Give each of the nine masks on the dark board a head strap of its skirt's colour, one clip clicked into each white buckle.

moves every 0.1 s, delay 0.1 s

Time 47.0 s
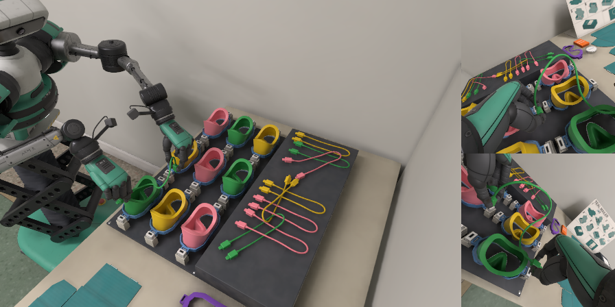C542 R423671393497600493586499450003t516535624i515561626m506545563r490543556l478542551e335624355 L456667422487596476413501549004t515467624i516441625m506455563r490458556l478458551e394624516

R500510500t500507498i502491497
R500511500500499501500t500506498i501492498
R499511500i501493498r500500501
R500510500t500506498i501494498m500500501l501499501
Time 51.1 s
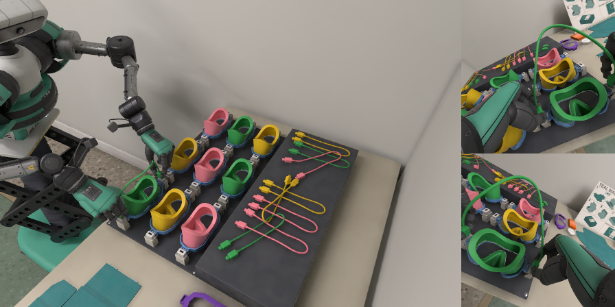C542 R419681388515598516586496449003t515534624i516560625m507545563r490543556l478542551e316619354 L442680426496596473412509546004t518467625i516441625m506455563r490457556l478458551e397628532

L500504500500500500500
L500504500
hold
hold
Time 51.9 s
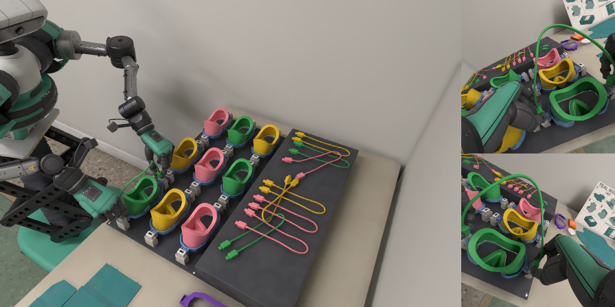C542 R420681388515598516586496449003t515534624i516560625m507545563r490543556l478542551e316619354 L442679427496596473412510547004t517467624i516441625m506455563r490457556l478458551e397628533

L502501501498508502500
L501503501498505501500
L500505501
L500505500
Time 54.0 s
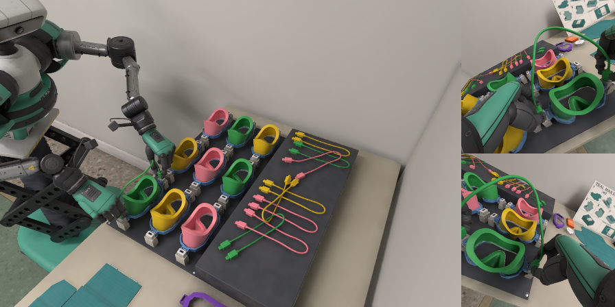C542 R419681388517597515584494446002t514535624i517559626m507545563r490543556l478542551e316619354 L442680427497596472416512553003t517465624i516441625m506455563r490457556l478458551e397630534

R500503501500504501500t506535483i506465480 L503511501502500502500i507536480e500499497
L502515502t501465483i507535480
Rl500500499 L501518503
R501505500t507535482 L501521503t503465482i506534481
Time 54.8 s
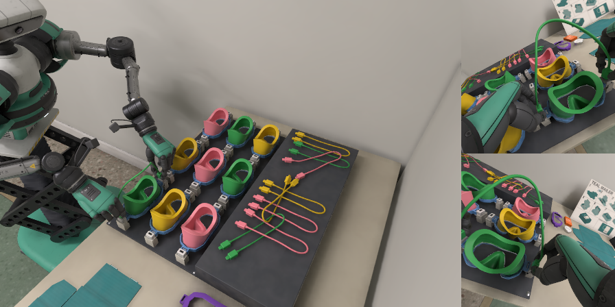C542 R419682388518597514582493443002t515535624i516559625m507545563r490543556l478542551e317620354 L441682427495596473416511553001t518463623i516440625m506455563r490457556l478458551e397630533

R499521499 L504504501
R499515500
R500509499
R501503499
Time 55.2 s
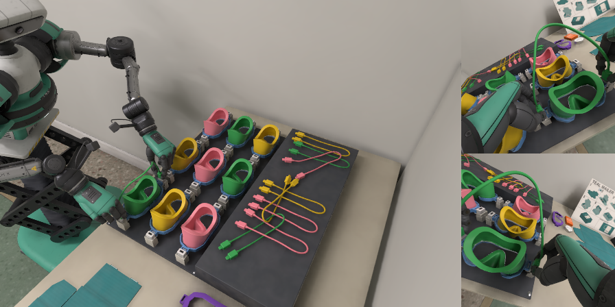C542 R419684388518597514582493443001t516536623i516559625m507545563r490543556l478542551e317620354 L442682427495596474416510553001t518464623i516440625m506455563r490457556l478458551e397629533

R501502499
hold
hold
L503507502t502466483i507536480
L503508503t502465482i507537479
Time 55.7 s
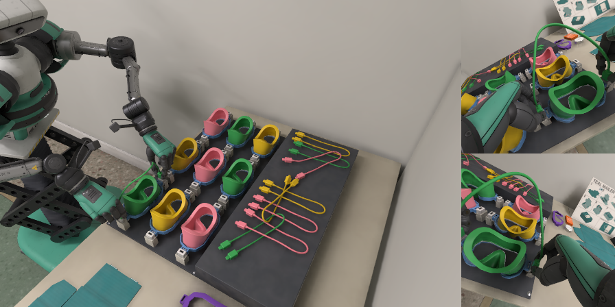C542 R419683388517597515582494443002t515535623i516559625m507545563r490543556l478542551e317620354 L442682427495596474416510553001t518464623i516440625m506455563r490457556l478458551e397629533

L503511503
L502515503
L502518503
L502521503
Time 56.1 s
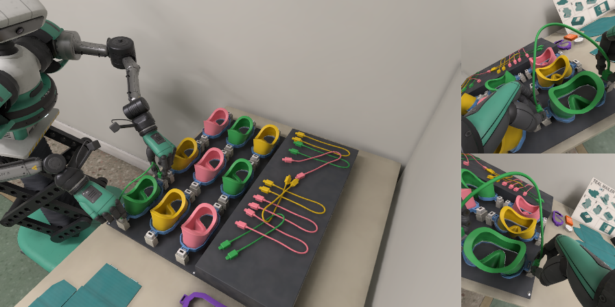C542 R419683388517597515582494443002t515535623i516559625m507545563r490543556l478542551e318620354 L442682427495596473416510553001t518464623i516440625m506455563r490457556l478458551e397630533

L503521504
L503520504
L503510503
L503503503
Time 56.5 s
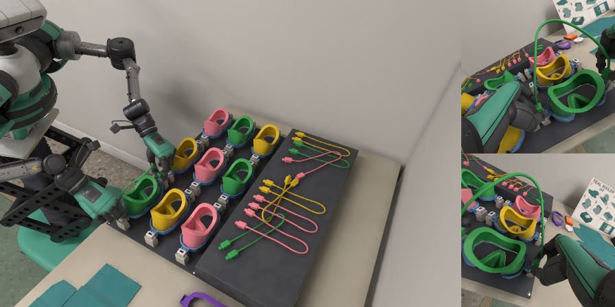C542 R419683388517597515582494443002t515535623i516559625m507545563r490543556l478542551e318620354 L442683427495596473416511553001t519463623i516440625m506455563r490457556l478458551e397630533

L503502502
L503503502
hold
hold
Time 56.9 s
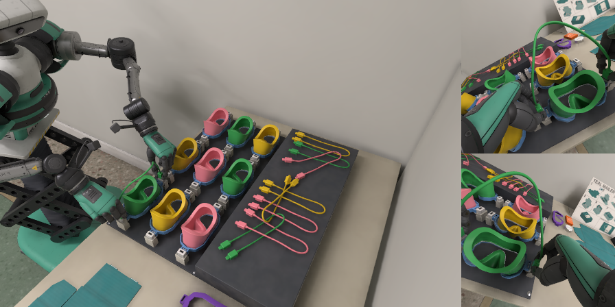C542 R419683388517597515582494443002t515535623i516559625m507545563r490543556l478542551e317620354 L442682427494596474416509553001t519464623i516440625m506455563r490457556l478458551e397630533

L502502502t500481493i503520492
L502501502t499500500i500501500e501496500
L503500502t500501500i500499500
Lt500501500i500498500
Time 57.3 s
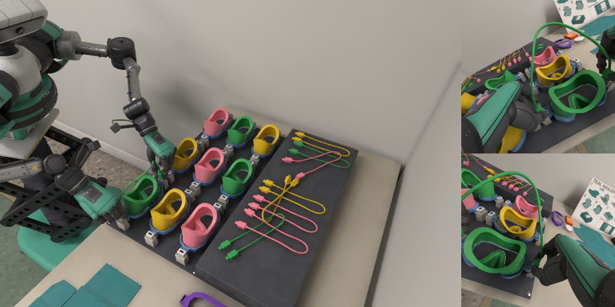C542 R419683388517597515582494443002t515535623i516559625m507545563r490543556l478542551e317620354 L442682428495597474416509553003t519465624i515439626m506455563r490457556l478458551e397629533

L502499500501499500500t500501499i500498499
L500497499502499500500t500502500i500498500
L500491497505498501500t498506500i500495500m500501504r500502503l500501503
L500486496508498501500t497506501r500503504
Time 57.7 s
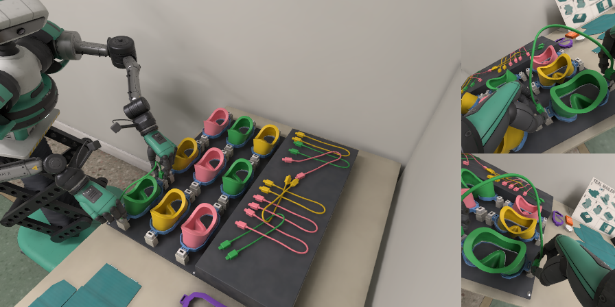C542 R419683388517597515582494443002t515535623i516559625m507545563r490543556l478542551e317620354 L442681428495597476415508552007t520468623i515436625m506455563r490457556l478458551e397628532

L500484494509498501500t496505501i499498500m500501508r500502506l501502506
L499488496508498501500m500500505l501501503
L500493497m500499504
Lm500500502r500500502l500500502
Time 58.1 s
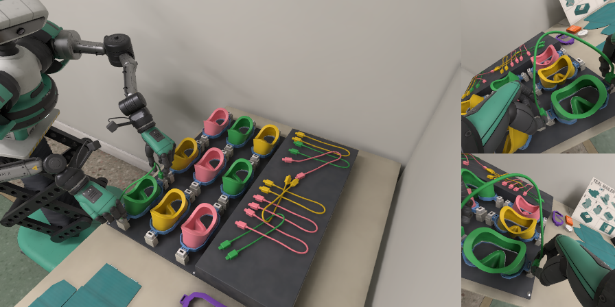C542 R419683388517597515582494443002t515535623i516559625m507545563r490543556l478542551e317620354 L442676427494599487414501550014t516473625i515433626m507456570r490459562l479460556e396623526

Lm500500502r500500502
L500500500m500500502r500500502
Lm500500502r500500502l500500501
Lt500494500i501506500m500500502r500500502l501501502
L501500499
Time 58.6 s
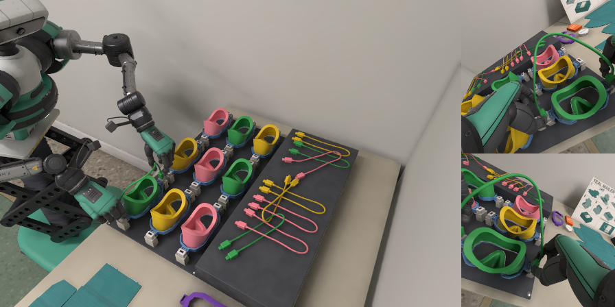C542 R419683388517597515582494443002t515535623i516559625m507545563r490543556l478542551e317620354 L442676426494599487414501550014t515474625i515433626m507456573r490460565l478460558e396623526

Li501506500
L502500499t499495500i500506500
L501501499t500499499i500502499
Lt500493498i501507498m500500499r500500499l500500499
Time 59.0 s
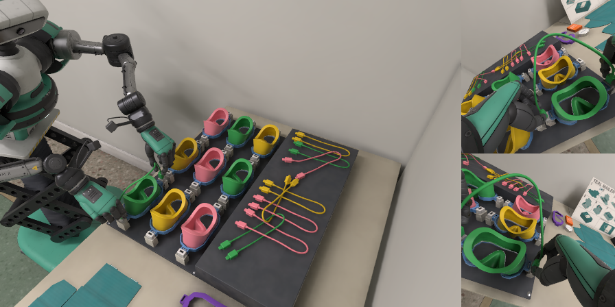C542 R419683388517597515582494443002t515535623i516559625m507545563r490543556l478542551e317620354 L443676426494599487414501550003t515467625i516441626m507456574r490460566l479461560e396623525

L500502499t500498500i500501500m499500500r500501500l500499500
Lt500496499i500504499r500500499l500500499
Lt501490497i502510497m500500498r500500498l500500498
L500501500t501483493i503518492m500500497r500500497
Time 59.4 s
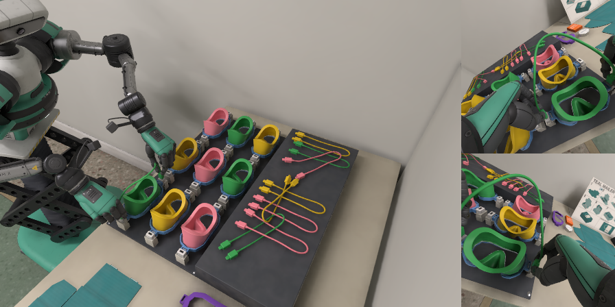C542 R419683388517597515582494443002t515535623i516559625m507545563r490543556l478542551e317620354 L443676426494599487414501550000t515463624i516445625m506456574r490460565l479461559e396624525

Lt501486495i502514494r500500497l501500497
Lm500500497r500500497
Lm500500497r500500497l501499498
Lt501488496i502513495m500500497r500500497l500500498
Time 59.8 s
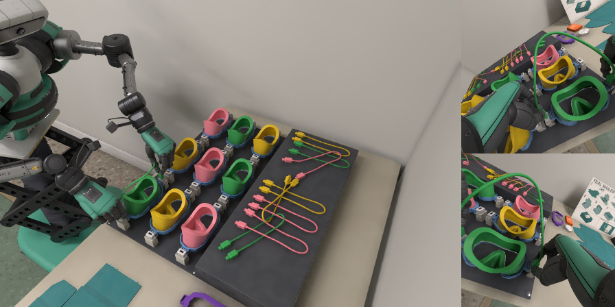C542 R419683388517597515582494443002t515535623i516559625m507545563r490543556l478542551e317620354 L443676426494599487414501550000t516461623i516446624m506456570r490460562l479461556e396624525

L500504501i502512495m500500497r500500497l500500498
L498508503m500500497l500500498
L498512503t501489496m500500497r500499498l500499498e500510503
L499515503t501490497i502511496m500500497r500499498l500499498e500514501
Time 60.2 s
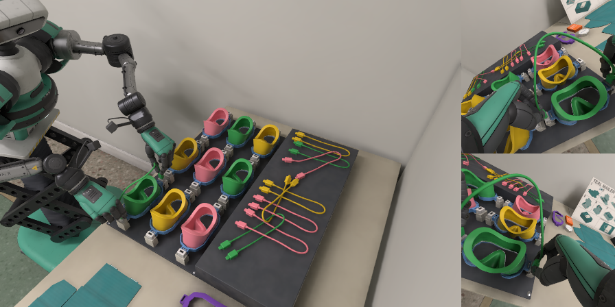C542 R419683388517597515582494443002t515535623i516559625m507545563r490543556l478542551e317620354 L442676426494599486414502550000t516461623i516446624m506456567r490460559l479460553e396624526

L500519502m500500497e500516499
L500522502m500499498r499499499l500499499e499517500
L500521502m500499498l500499499e500514499
Lt500490497i501510496r499499499e500510499
